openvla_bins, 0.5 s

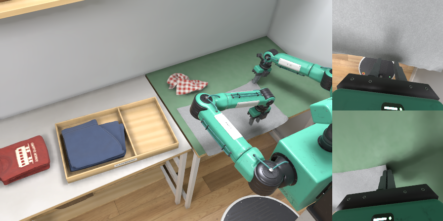R 573 -187 1962, -27 69 68, 87 -13 47, 2. L 486 61 1673, -4 61 79, 90 -32 30, 37. Base. Camera 2166, 3 -64 -76

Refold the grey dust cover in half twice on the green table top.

128 128 128 128 128 128 0 195 114 155 122 130 126 85 128 128 128
